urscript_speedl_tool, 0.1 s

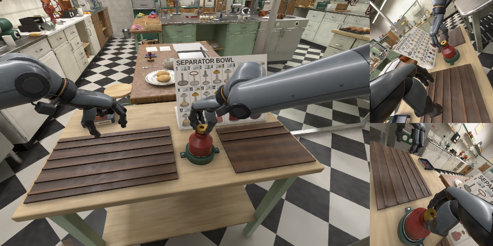R 56 361 409, -1 100 -2, -72 0 70, 28, tips 15 26 123, 26 69 124, 6 72 125, -14 65 121. L -226 323 369, 1 100 1, -75 1 -66, 58, tips 17 -9 124, 27 -84 125, 6 -84 125, -13 -40 66. Base. Head 3 40. Camera 494, 0 64 77, 100 0 0

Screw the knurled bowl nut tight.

speedl(in_tool([0.008, 0.000, 0.001, 0.01, 0.03, 1.01]), a=5) # right
rq_move(220) # right
set_thumb([0.000, 0.000, 0.000]) # right
set_index([0.000, 0.000, 0.000]) # right
set_middle([0.000, 0.000, 0.000]) # right
set_ring([0.000, 0.000, 0.000]) # right
speedl(in_tool([0.000, 0.000, 0.000, 0.00, 0.00, 0.00]), a=5) # left
rq_move(100) # left
set_thumb([0.000, 0.000, 0.000]) # left
set_index([0.000, 0.000, 0.000]) # left
set_middle([0.000, 0.000, 0.000]) # left
set_ring([0.000, 0.000, 0.000]) # left
set_base([0.000, 0.000, 0.00])
set_head([0.00, 0.00])
